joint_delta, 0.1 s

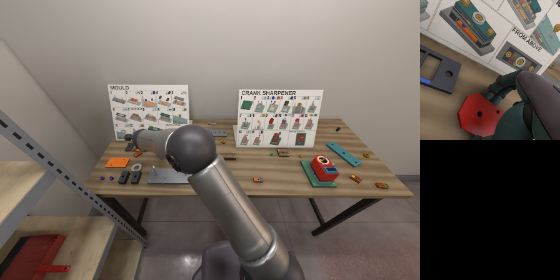R joints -48 47 -2 74 -43 49 87, 558 390 796, 0 -2 -100, 97 -24 1, 53, tips 15 9 124, 24 77 125, 6 77 125, -10 42 57, -22 41 51. Torso joints 529. Base. Head 0 45. Camera 24 156 1417, 71 0 -71, 0 -100 0

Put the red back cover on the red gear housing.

R501489502497504511489485t501514499i499494499m500494499r500500500l500500499 B500500500
